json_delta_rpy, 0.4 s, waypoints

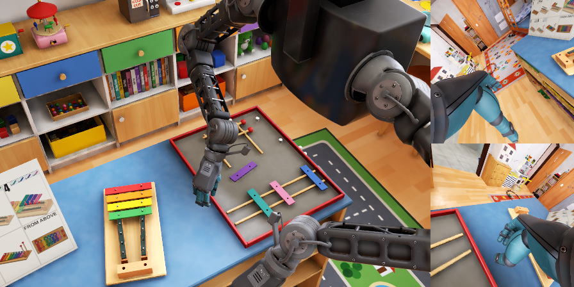R 293 -82 76, -4 -4 -100, 87 48 -5, 26, tips 15 26 124, 24 67 126, 7 68 125, -10 40 66. L 429 318 239, 0 0 -100, -100 0 0, 96, tips 15 12 123, 21 -106 124, 4 -106 125, -13 -107 122. Camera 716 664 1171, -36 -61 -71, -86 50 1

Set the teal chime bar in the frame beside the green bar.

{"right": {"position": {"x": -152.9, "y": 61.2, "z": -19.8}, "rotation": {"roll": 3.0, "pitch": -4.4, "yaw": -27.8}, "thumb": {"thumb_x": 0.1, "thumb_y": -0.2, "thumb_z": 0.0}, "index": {"index_x": -0.1, "index_y": -0.5, "index_z": -0.1}, "middle": {"middle_x": 0.0, "middle_y": 0.1, "middle_z": 0.0}, "ring": {"ring_x": 0.0, "ring_y": 0.0, "ring_z": 0.1}}, "left": {"position": {"x": 0.0, "y": 0.1, "z": 0.1}, "rotation": {"roll": 0.1, "pitch": 0.0, "yaw": 0.0}}}
